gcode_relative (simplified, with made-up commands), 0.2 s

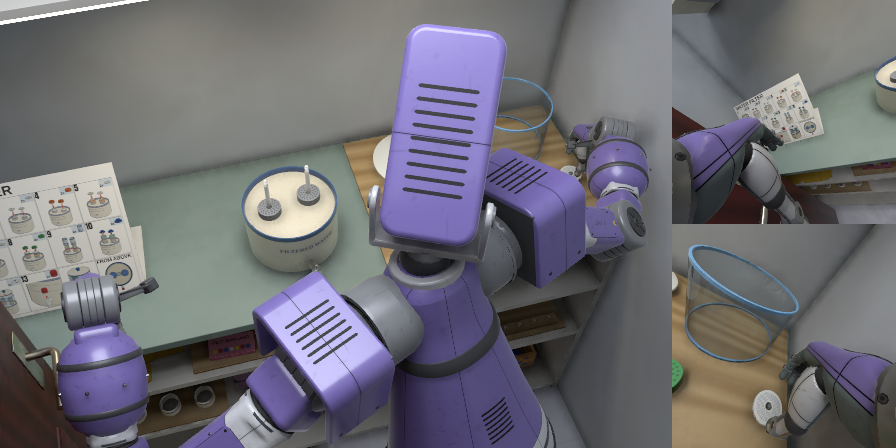R 271 -730 67, 2 -1 -100, 77 -63 2, 56, tips 15 11 125, 24 82 126, 7 82 125, -10 40 66. L 392 376 312, 0 0 -100, -100 0 0, 96, tips 15 12 123, 21 -106 124, 4 -106 125, -13 -107 122. Base. Camera -337 417 1307, 51 -36 -78, -61 -80 -3

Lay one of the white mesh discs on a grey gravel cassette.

T1 G91 G1 X-1.1 Y0.4 Z-5.7 A-0.3 B0.4 C0.0 S55.8
